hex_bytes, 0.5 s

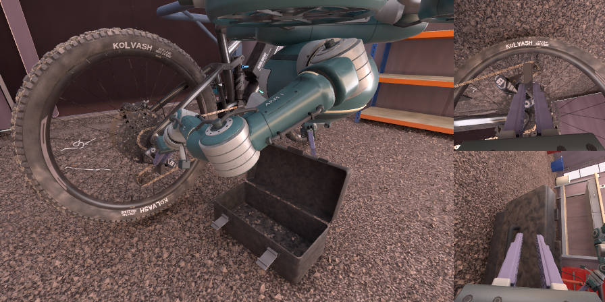R 355 380 837, -15 39 -91, -35 -88 -32, 24. L -222 318 633, -53 70 48, -75 -11 -66, 13. Camera 675, -1 41 91, 100 1 0

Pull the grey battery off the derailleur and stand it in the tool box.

800800800800800800B3FBED41B74284981187EFFF
